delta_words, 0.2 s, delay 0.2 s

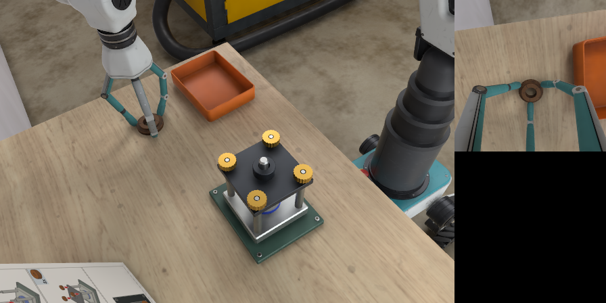R -207 582 540, 0 100 0, 99 0 -10, 51, tips 0 -31 200, 29 17 199, -28 17 200. Camera 594, -6 79 61, 100 8 0

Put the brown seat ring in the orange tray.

R up 10 away 2 tipaway 0 close 17t500510497i486492496m514491496
